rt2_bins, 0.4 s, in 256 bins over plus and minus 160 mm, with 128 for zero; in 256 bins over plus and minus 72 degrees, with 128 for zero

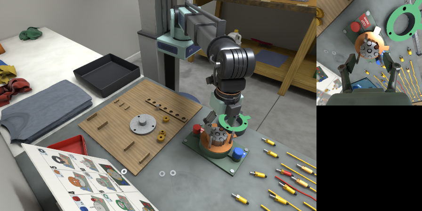R 619 -576 119, 0 1 -100, 50 87 0, 73. Camera 762 -977 581, -53 51 -68, 73 68 -6

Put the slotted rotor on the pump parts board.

0 128 128 122 128 128 128 62
